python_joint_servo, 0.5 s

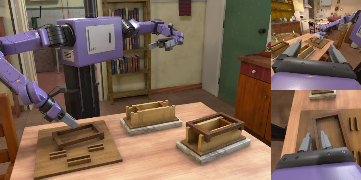R joints 105 102 51 106 108 67 -106, 389 -392 866, 20 64 -74, 95 -30 0, 33. L joints 141 90 29 126 10 -54 88, 407 157 1112, 12 -99 -7, -98 -11 -17, 94. Torso joints 766. Base. Camera 1216 -881 1311, -65 69 -32, 73 68 -3
right.servo_j([1.828, 1.781, 0.894, 1.853, 1.878, 1.171, -1.850])
right.gripper.move(0.033)
left.servo_j([2.470, 1.575, 0.502, 2.203, 0.178, -0.944, 1.535])
left.gripper.move(0.094)
torso.move(0.766)
base.move(0.000, 0.000, 0.000)

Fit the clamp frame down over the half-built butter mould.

right.servo_j([1.829, 1.747, 0.845, 1.840, 1.918, 1.112, -1.859])
left.servo_j([2.469, 1.574, 0.502, 2.203, 0.180, -0.944, 1.534])
